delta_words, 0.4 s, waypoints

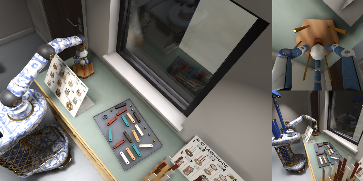R -257 1308 1095, 0 100 1, -74 -1 67, 53, tips 0 -34 146, 30 17 146, -30 17 146. Base. Camera 1423, 13 83 54, 99 -15 0

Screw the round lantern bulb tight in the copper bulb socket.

R up 2 near 1 ccw 52 tipright 1 open 1t500501500i500500500m500500500 B500500500
